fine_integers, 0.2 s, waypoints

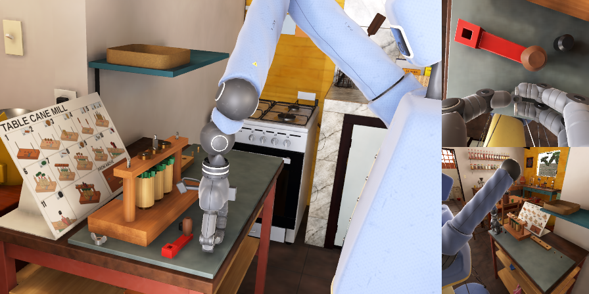R 445 208 17, 0 -2 -100, 38 -93 2, 7, tips 0 -18 158, 15 12 160, -15 12 160. Base. Camera -29 1018 573, 47 -82 -32, -85 -52 6
44450,20830,1714,30673,6005,-4,692,0,-1754,15778,1517,1177,15958,-1517,1200,15988,0,0,0

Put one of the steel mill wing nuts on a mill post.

44452,20801,3331,30675,6001,2,0,0,-1181,15510,1517,684,15774,-1517,703,15799,0,7,0
